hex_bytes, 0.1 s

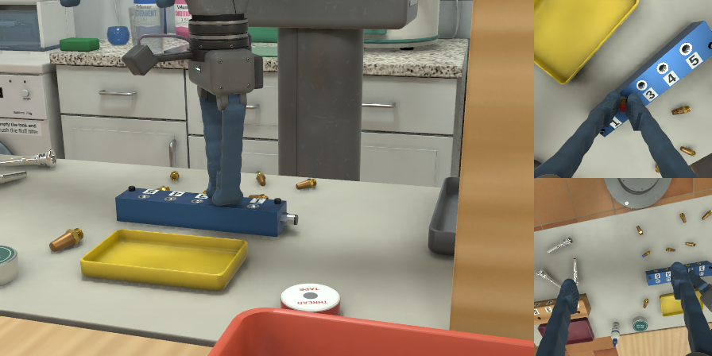R -196 48 952, 0 100 0, 95 0 -31, 124. L -52 253 770, 1 100 0, -36 0 93, 9. Camera 300, 0 30 95, 100 1 0

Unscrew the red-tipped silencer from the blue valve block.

8008008008008008000008008008007FE80253BFF8
